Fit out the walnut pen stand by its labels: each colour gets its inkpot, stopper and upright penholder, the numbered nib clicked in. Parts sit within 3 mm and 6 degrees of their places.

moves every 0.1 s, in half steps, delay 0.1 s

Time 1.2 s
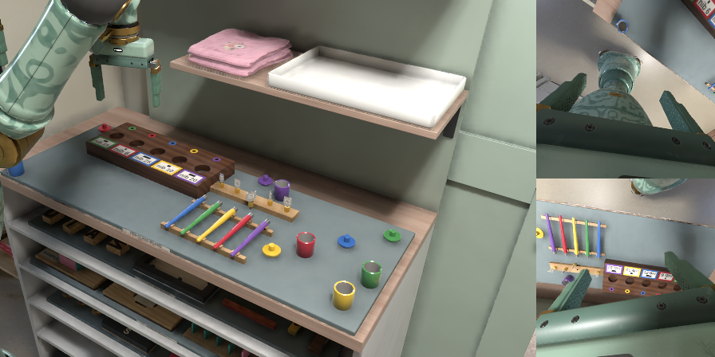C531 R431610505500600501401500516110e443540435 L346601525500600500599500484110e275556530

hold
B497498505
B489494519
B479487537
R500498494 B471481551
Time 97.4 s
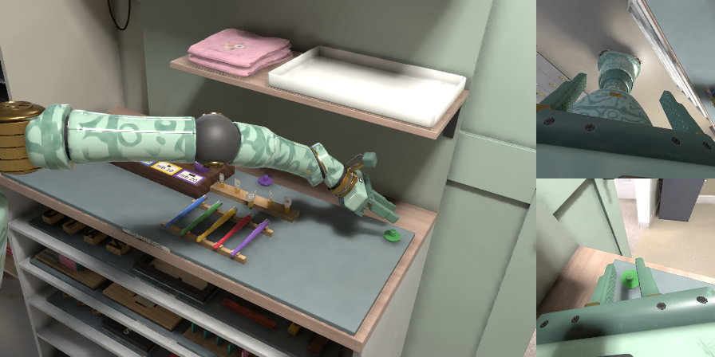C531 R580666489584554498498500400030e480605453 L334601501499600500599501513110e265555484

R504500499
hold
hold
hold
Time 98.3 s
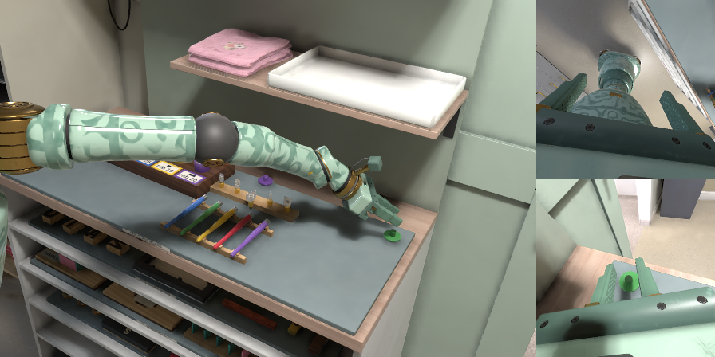C531 R581669490584554498498500400030e479608459 L334601501499600500599501513110e265555484

R500538500e488536522
R499532498
R499522498
R498508500
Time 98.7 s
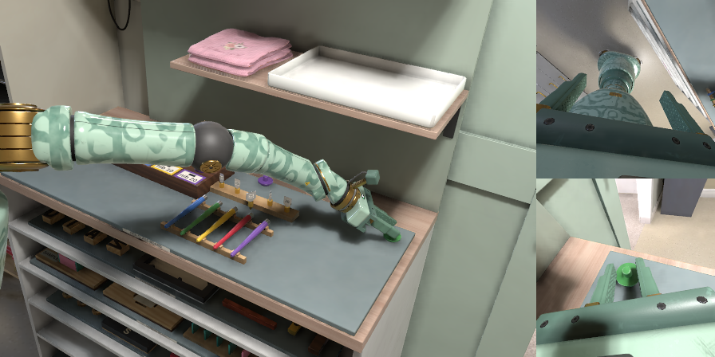C531 R581677491584554498498500400030e477614463 L334601501499600500599500513110e265556484

hold
hold
hold
hold
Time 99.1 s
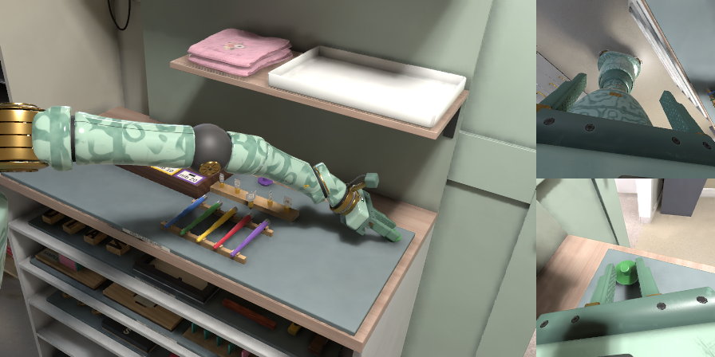C531 R581677490584554498498500400030e477614463 L334601501499600500599501513110e265556484

R500500500500500500470
hold
hold
hold
hold
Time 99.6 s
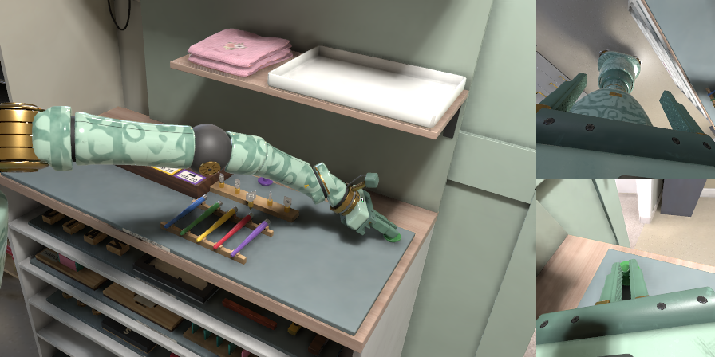C531 R581677491584554498498500400012e477615463 L334601501499600500599501513110e265556484

hold
R489480503
R474462512
R449458524500496500500
R425464537500494498500
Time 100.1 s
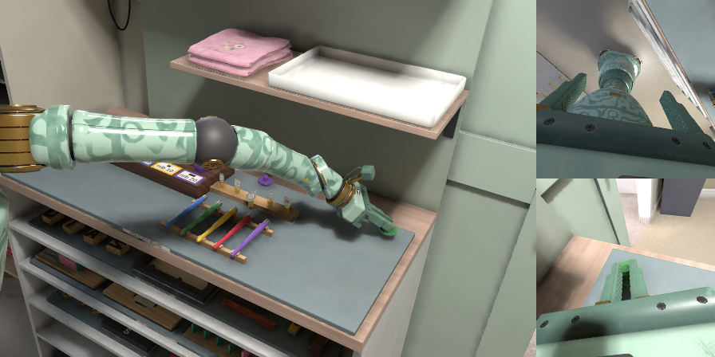C531 R573671494584555499499499400012e480606455 L334601501499600500599501513110e265556484

R410470545503492497500
R403474548501492496500
R401476547501494496500
R399476549500494498500
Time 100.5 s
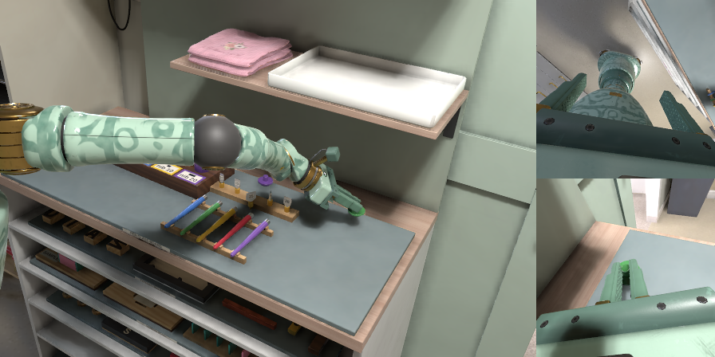C531 R555667503585553503504500400012e482602445 L334601501499600500599501513110e265556484

R399478549500494498500
R400480547500494498500
R399482549500492498500
R399484549498492500500
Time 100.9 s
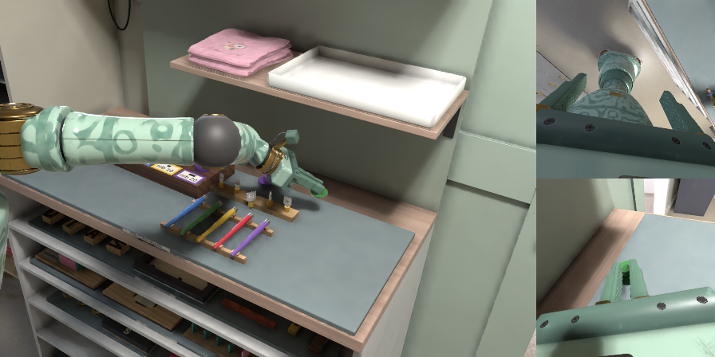C531 R534662513585552508509501400012e482601445 L334601501499600500599501513110e265556484

R399486549498494500500
R399486549500494500500
R399486549500494500500
R399486551500492500500
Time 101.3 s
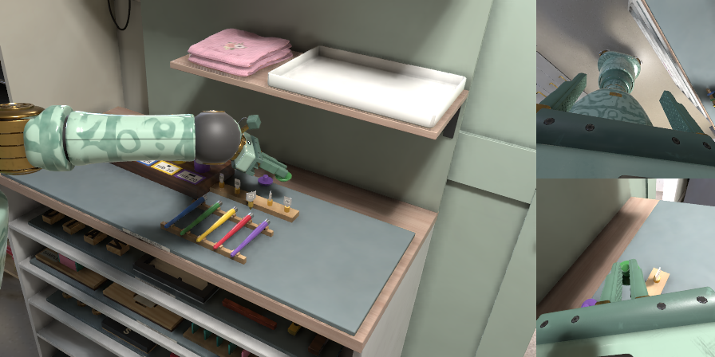C531 R512659524585552512514500401012e480602453 L334601501499600500599501513110e265556484

R399488551498492500500
R401488551498492500500
R401488551500492500500e476506572
R401488551500492500500e471500575
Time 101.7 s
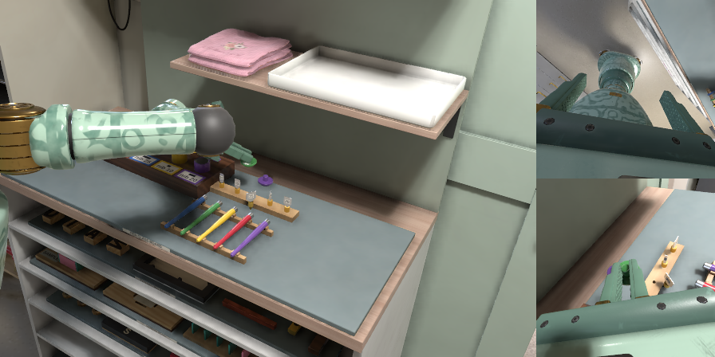C531 R488656537584551518521500402012e477605466 L334601501499600500599501513110e265556484

R400488553500492500500
R401492551500492500500
R400492553500490500500
R400490553500490500500
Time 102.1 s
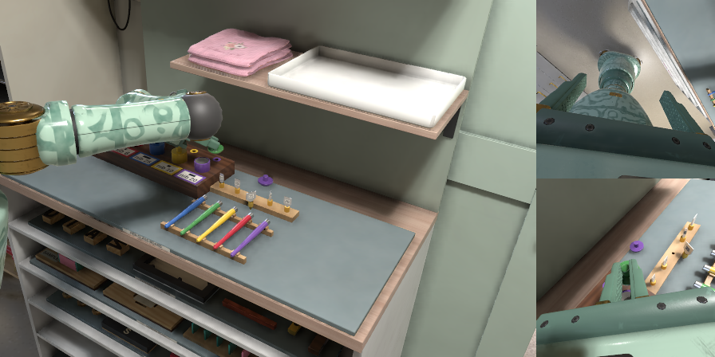C531 R470655547583551522526499403012e468606482 L334601501499600500599501513110e265556484

R400492553500492500500
R400494553500490502500
R400494553500490502500
R402494554501490502500
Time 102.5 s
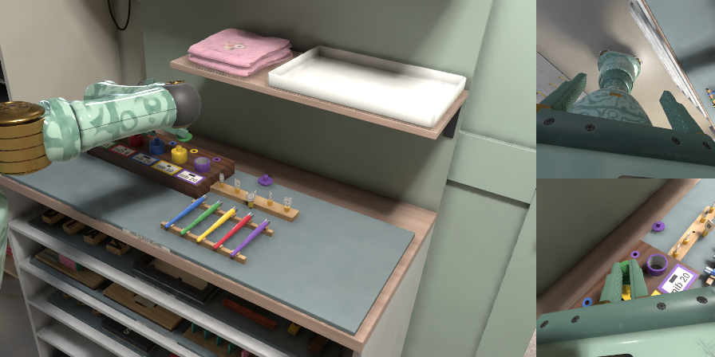C531 R446653560581552528533499406012e455607497 L334601501499600500599501513110e265556484

R402496554501490502500
R401498556500490502500
R401498556500490502500
R402500554500488502500
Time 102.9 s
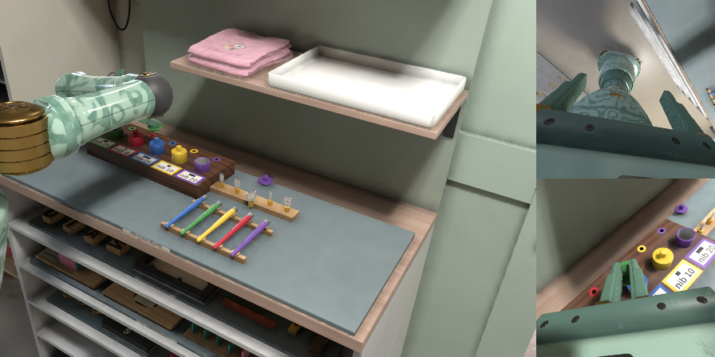C531 R428653571578553532538499408012e439608508 L334601501499600500599501513110e265556484

R404502552500488502500
R409506551500490502500
R416512547500490502500
R428518542500490502500
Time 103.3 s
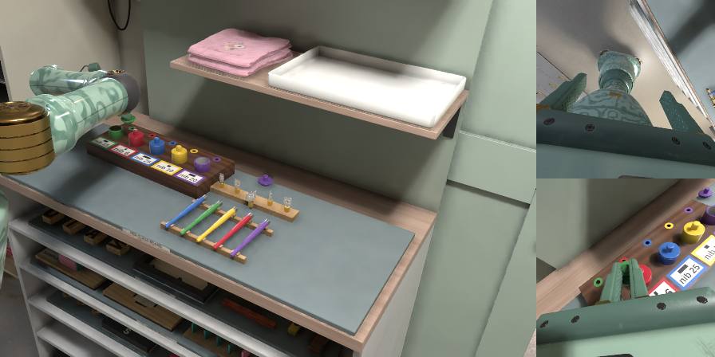C531 R406655583575555537545499411012e420611515 L334601501499600500599501513110e265556484

R452522527
R476522515
R492514506
hold
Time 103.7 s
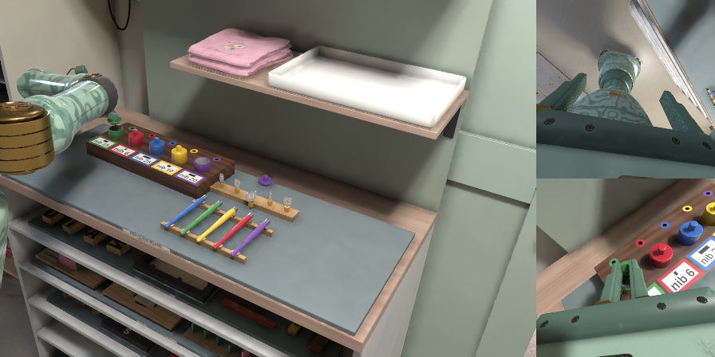C531 R401659586574555539547499412012e411614516 L334601501499600500599501513110e265556484

R500500500500498500500
hold
hold
R500508498
